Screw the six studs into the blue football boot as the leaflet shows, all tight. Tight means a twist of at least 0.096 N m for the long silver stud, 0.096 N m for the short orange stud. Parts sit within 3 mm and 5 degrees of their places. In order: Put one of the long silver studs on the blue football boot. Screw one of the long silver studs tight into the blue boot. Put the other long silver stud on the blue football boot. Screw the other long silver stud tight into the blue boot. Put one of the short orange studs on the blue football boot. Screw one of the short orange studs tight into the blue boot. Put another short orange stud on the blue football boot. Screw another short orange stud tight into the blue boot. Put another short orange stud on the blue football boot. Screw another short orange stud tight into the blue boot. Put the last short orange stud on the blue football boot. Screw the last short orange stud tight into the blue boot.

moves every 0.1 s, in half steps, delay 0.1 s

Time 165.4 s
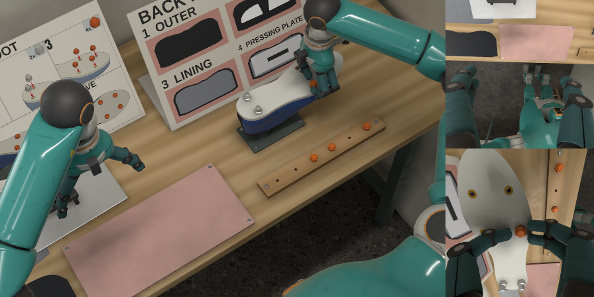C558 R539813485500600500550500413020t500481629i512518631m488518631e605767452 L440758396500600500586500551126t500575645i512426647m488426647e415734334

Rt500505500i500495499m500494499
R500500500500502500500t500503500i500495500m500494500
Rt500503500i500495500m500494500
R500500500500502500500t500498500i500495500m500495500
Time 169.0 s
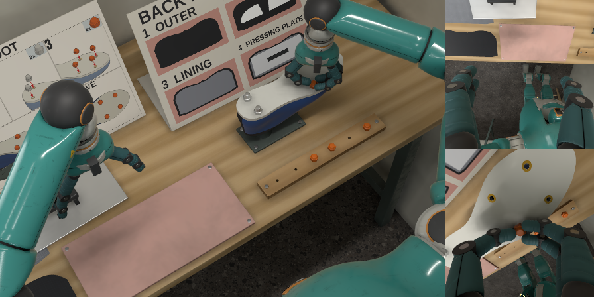C558 R539813485500600500600500492007t500486629i512511631m488510632e606764452 L440757395500600500586500551126t500575645i512426647m488426647e415734334

Rt500502499i500497498m500497498
R499502502500496500500t500501500i500499500m500499500
R499502502500490500500t500498500i500502500m500502500
R499502502500478500500t500497500i500503500m500503500
R499502502500442500500t500495500i500504500m500505500e500496500
R500500500500404500500t500494500i500506500m500510500
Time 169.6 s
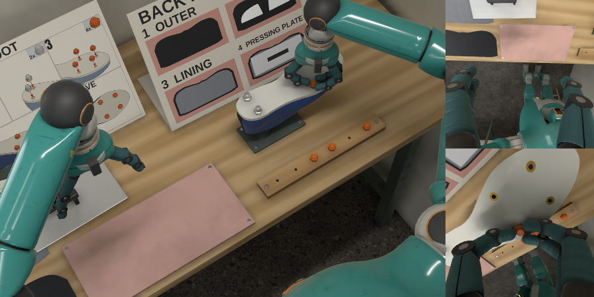C558 R539813485500600500600500500009t500485629i512512631m488511632e606764452 L440758395500600500586500551126t500575645i512426647m488426647e415734334

R502500501500386500500t500497500m500509499
R502500501500384500500
R500500500500384500500i500501499m500501499e500500500
R501500498500384500500m500499500
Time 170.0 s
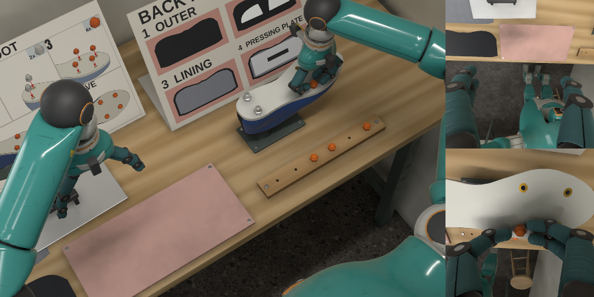C558 R539813485500600500578500562021t500480629i512518631m488519631e606765452 L440757396500600500586500551126t500575645i512426647m488426647e415734334

R502500501502384501500m500498500
R502500501502384501500
R502500501500382500500e500500500
R500500500501382498500
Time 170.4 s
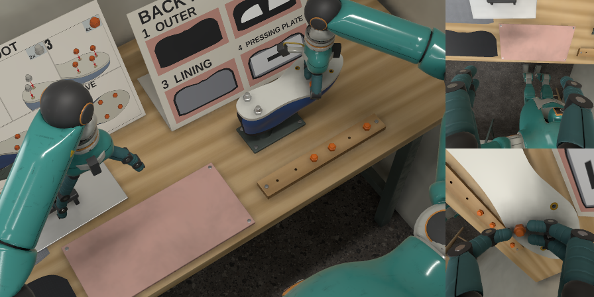C558 R539813485499600500492500600020t500480629i512518630m488519631e606765452 L440757396500600500586500551126t500575645i512426647m488426647e415734334

R500500500500384500500
R500502500500384500500
R502500501500384500500e500500500
R500500500500382500500
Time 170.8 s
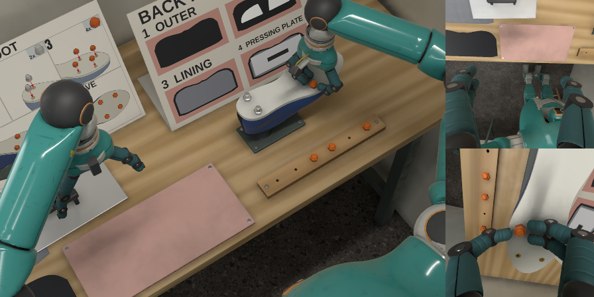C558 R539813485500600500418500558020t500480629i512518630m488518630e606766452 L440758396500600500586500551126t500575645i512426647m488426647e415734334

R499500502500384500500
R499500502500384500500e498496499
R500500500502384501500
R500500500502384501500
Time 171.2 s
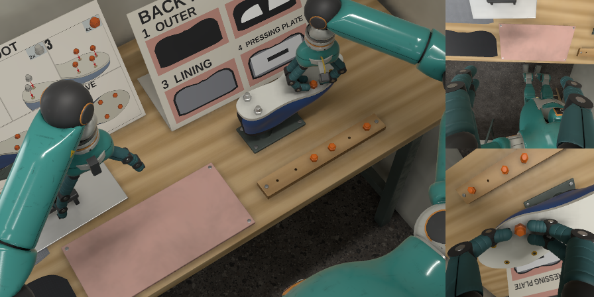C558 R539813485500600499401500485020t500480629i512518630m488518630e606766452 L440758396500600500586500551126t500575645i512426647m488426647e415734334

R500504500501384498500
R497498501501384498500
R497498501500384500500
R500500500500384500500e500496500
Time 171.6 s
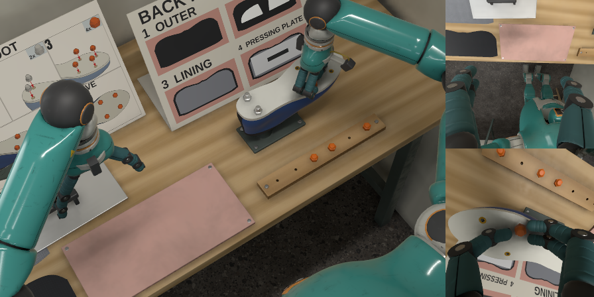C558 R539813485500600500449500414020t500480629i512518630m488518630e605767452 L440758396500600500586500551126t500575645i512426647m488426647e415734334

R500502500500384500500
R500500500500392500500
R498500499500432500500
R500500500500474500500
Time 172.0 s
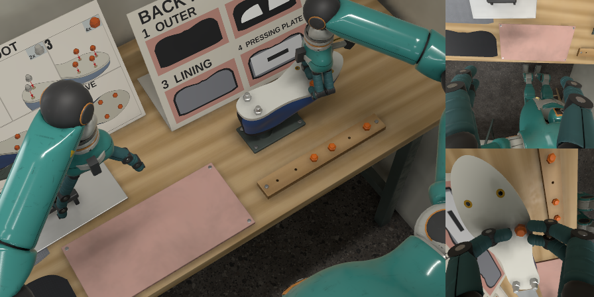C558 R539813485500600500540500408020t500480629i512518630m488518630e605767452 L440758395500600500586500551126t500575645i512426647m488426647e415734334

hold
hold
R500500500500490500500t500504500i500496500m500496500
R500500500500482500500t500505500i500495500m500495500
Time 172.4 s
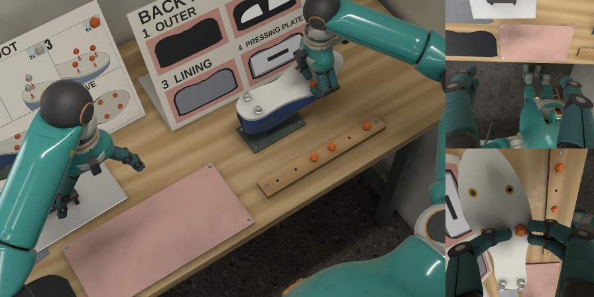C558 R539813485500600500551500414020t500480629i512518630m488518630e605767452 L440757396500600500586500551126t500575645i512426647m488426647e415734334

R500500500500488500500m500495500
Rt500503500i500495500m500495500
Rt500503500i500495500m500495500
Rt500503500i500495500m500495500
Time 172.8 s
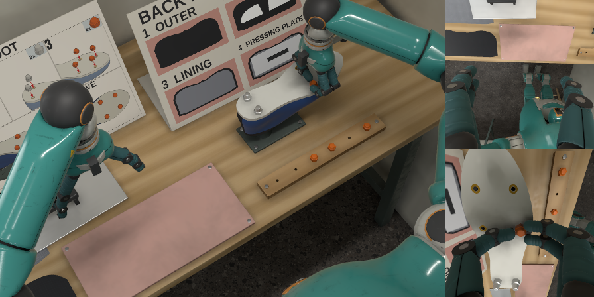C558 R539813485500600500558500418010t500485629i512513630m488513631e605767452 L440758396500600500586500551126t500575645i512426647m488426647e415734334

R500500500500504500500t500504500i500500501m500495500
R500500500500506500500t500499500i500501500m500494500
R500502500500508500500m500493499
R502502501500518500500t500503498i500496498m500497497
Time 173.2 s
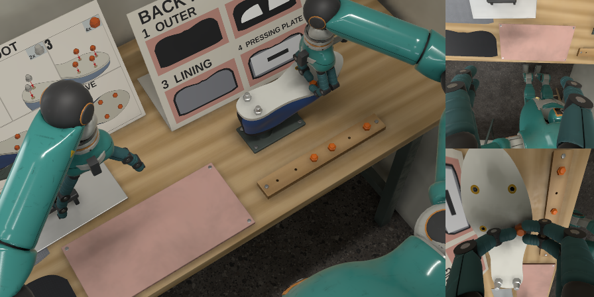C558 R539813485500600500556500417007t500487630i512511631m488511632e605767452 L440758395500600500586500551126t500575645i512426647m488426647e415734334

R501502503500554500500t500505498m500498497
R501502503500590500500t500506497i500495498m500497497e500494500
R501502503500606500500m500496497
R502500501500610500500
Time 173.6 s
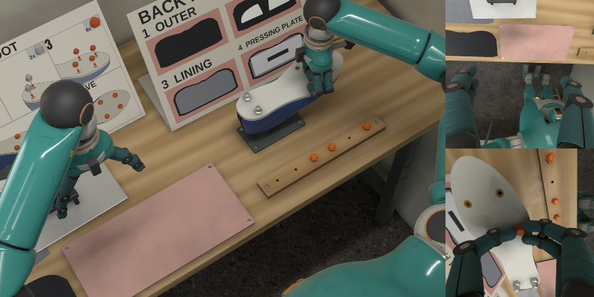C558 R539813485500600500521500402007t500487630i512511631m488510632e605767452 L440758395500600500586500551126t500575645i512426647m488426647e415734334

R502500501500610500500t500506497i500494497m500495497
R502500501500610500500
R502500501500610500500t500507496i500493496m500494496e503494499
R502500501500608500500
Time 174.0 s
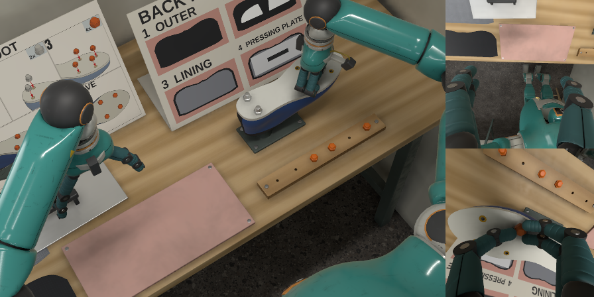C558 R539813485500600500442500418007t500487630i512512631m488510632e605767452 L440758395500600500586500551126t500575645i512426647m488426647e415734334

R503500499500608500500
R501500498500610500500t500508495i500491496m500493495
R501500498499612502500e503492499
R500500500499610502500
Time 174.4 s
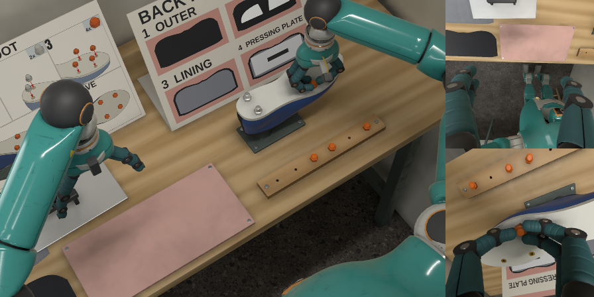C558 R539813485500600500401500487007t500487630i512512631m488510632e606766452 L440758396500600500586500551126t500575645i512426647m488426647e415734334

R500500500500610500500t500510495i500490495m500491495
R500500500500608500500
R500500500500610500500t500511494i500489494m500491494
R500502500500610500500e500494500
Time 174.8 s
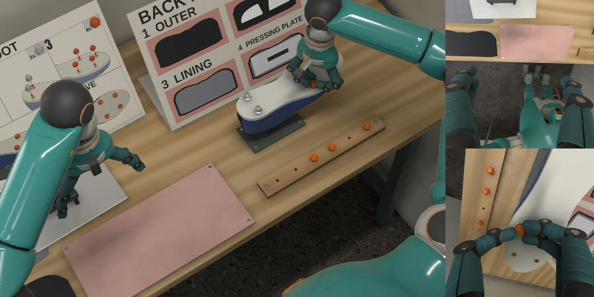C558 R539813485500600500423500563006t500487630i512511631m488510632e606765452 L440758395500600500586500551126t500575645i512426647m488426647e415734334

R500502500500610500500t500512493m500490493
R500500500500610500500
R499500502500610500500t500512492i500488493m500489493
R499502502499610502500e500496500
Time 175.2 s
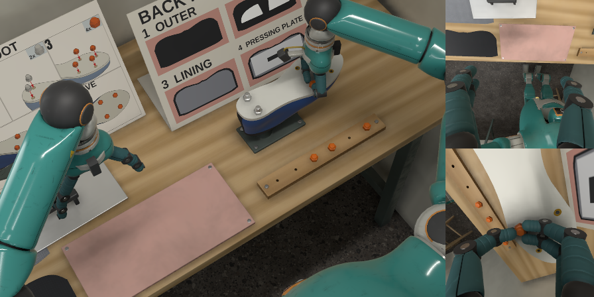C558 R539813484500600500494500600006t500487630i512511631m488510632e606765452 L440758395500600500586500551126t500575645i512426647m488426647e415734334

R499500502499610502500
R499500502500606500500
R499500502500590500500
R499500502500574500500t500512493m500490493
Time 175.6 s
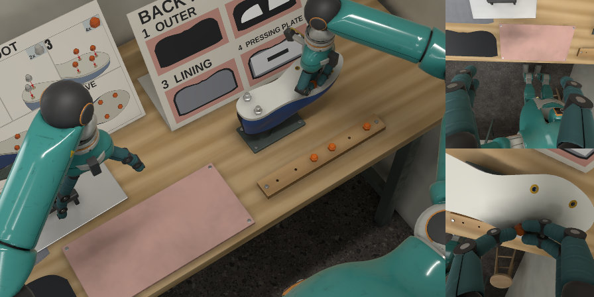C558 R539813484500600500568500573006t500487630i512511631m488510632e606764452 L440758395500600500586500551126t500575645i512426647m488426647e415734334

R499500502500568500500t500513492i500487493m500489492e498490499
R499500502500566500500
R502502501500566500500i500488493m500487492
R502502501500562500500m500486491
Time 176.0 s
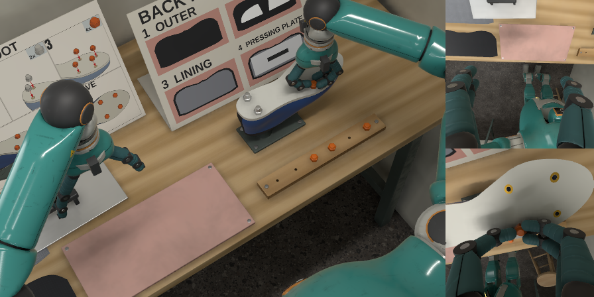C558 R539813485500600500596500529007t500487630i512510632m488512632e606763452 L440757396500600500586500551126t500575645i512426647m488426647e415734334

R503502499498538499500
R503502499498514499500
Ri500493494m500484490
hold
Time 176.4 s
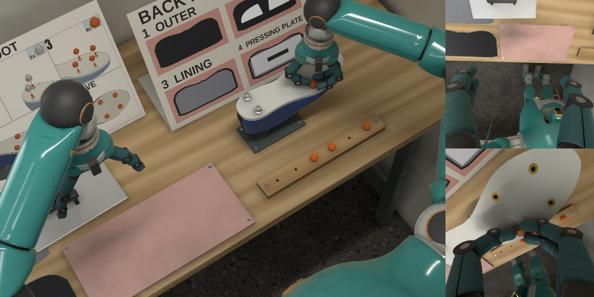C558 R539813485500600500600500500006t500487630i512507631m488513633e606763452 L440758396500600500586500551126t500575645i512426647m488426647e415734334

Rt500510494i500495496m500488493
Rt500504498i500498499m500496498
Rt500499500i500501500m500501500
Rt500498500i500503500m500502500
Rt500496500i500504500m500504500
Rt500495500i500506500m500505500
Rt500494500i500512501m500506499
Rt500497500i500513501m500503499
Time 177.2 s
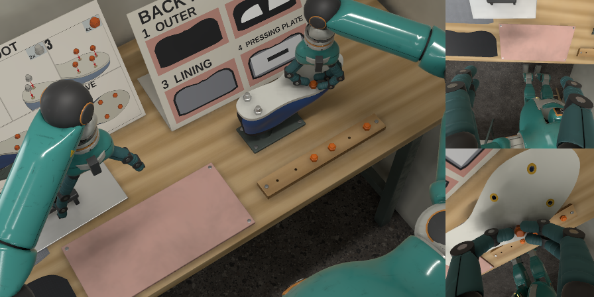C558 R539813485500600500600500499011t500484630i512509630m488515633e606763452 L440758396500600500586500551126t500575645i512426647m488426647e415734334

Ri500508501m500501499
Rt500500499i500502500m500500499
Ri500499500
R498498499i500498500
R498494499
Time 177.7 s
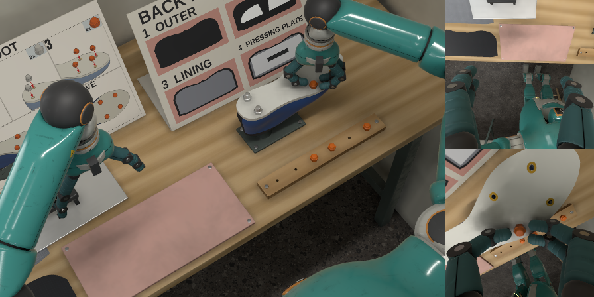C558 R539813485500600500600500499022t500480629i512520631m488519631e606763452 L440758396500600500586500551126t500575645i512426647m488426647e415734334

R500486500
R500482500
R500486500
hold
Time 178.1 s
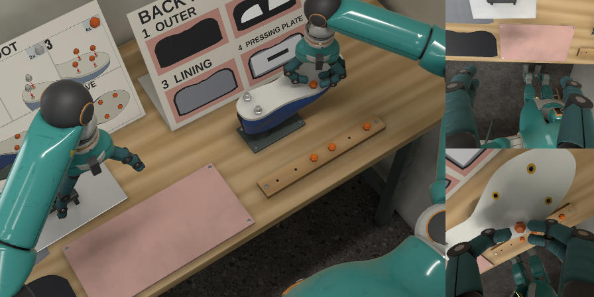C558 R539810485500600500600500499022t500480629i512519631m488519631e606762452 L440758396500600500586500551126t500575645i512426647m488426647e415734334

hold
hold
R500488500
R501476496500496500500
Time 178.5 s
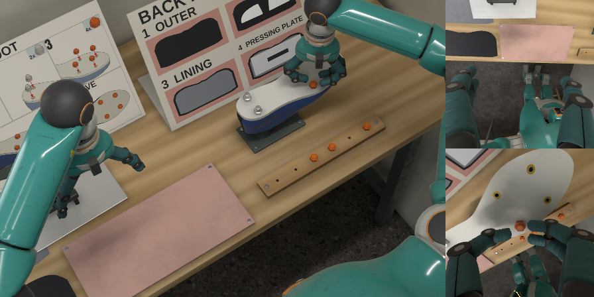C558 R539810485500600500600500500022t500480629i512518631m488519631e605762452 L440758396500600500586500551126t500575645i512426647m488426647e415734334

R501470475502474501500
R501474450500448500500
R504484434500424500500
R504494428500408500500e526492491
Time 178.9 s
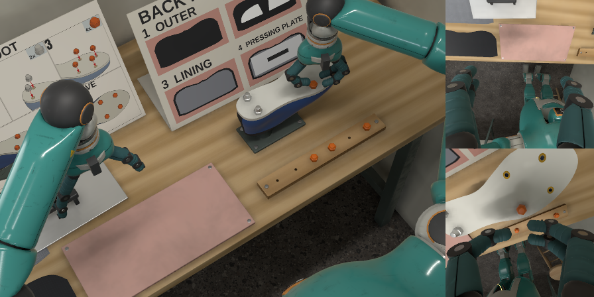C558 R539803477500600500596500526022t500480629i512518631m488519631e607760451 L440758396500600500586500551126t500575645i512426647m488426647e415734334

R504502428501400498500e521494492
R503506430500400500500e519498493
R502522434498400499500
R503536444498400499500
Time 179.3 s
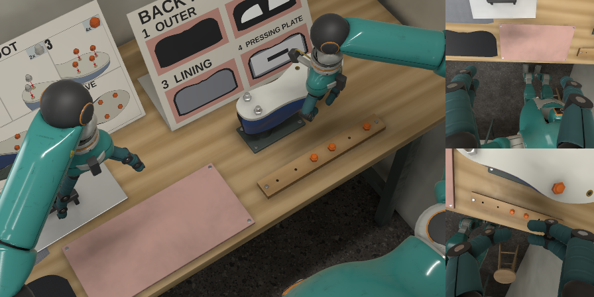C558 R540804462500600501553499585022t500480629i512518631m488519631e612759449 L440758395500600500586500551126t500575645i512426647m488426647e415734334

R501556465498400499500
R498566485500400500500
R497572497500400500500
R497572501500400500500e499524502
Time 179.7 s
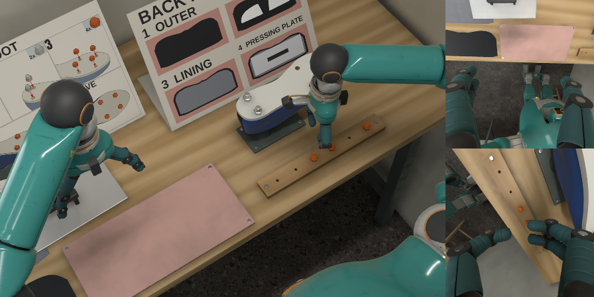C558 R540817455500600500480500598022t500480629i512518631m488519631e615764449 L440758396500600500586500551126t500575645i512426647m488426647e415734334

R499566502500400500500
R499556502500404500500
R499540502500424500500
R499522502500450500500
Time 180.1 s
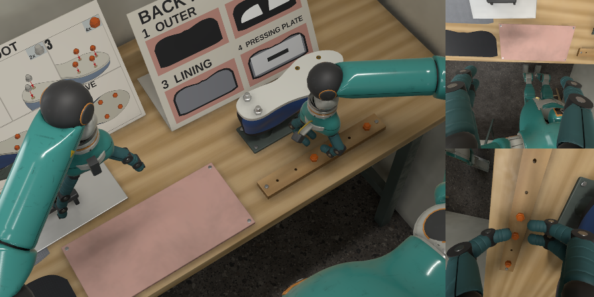C558 R540830455500600500421500561022t500480629i512518631m488519631e615770449 L440758396500600500586500551126t500575645i512426647m488426647e415734334

R499510502500474500500
hold
hold
R500518500500500500500
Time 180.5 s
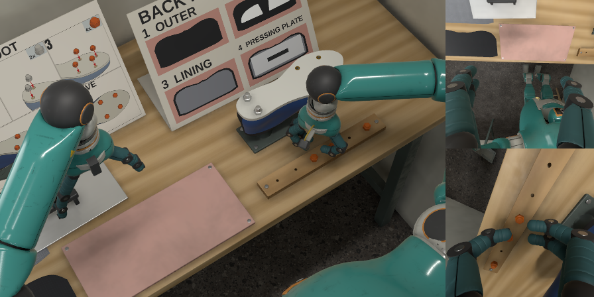C558 R539832456500600500411500546022t500480629i512518631m488519631e614772449 L440758396500600500586500551126t500575645i512426647m488426647e415734334

R500536500
R500540500500498500500
R500532500
R501526498
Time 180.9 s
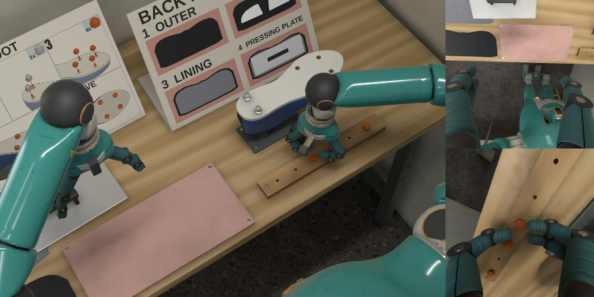C558 R539839456500600500411500545022t500480629i512518631m488519631e614775450 L440758396500600500586500551126t500575645i512426647m488426647e415734334

R501520498
R500514500
R499508502
hold
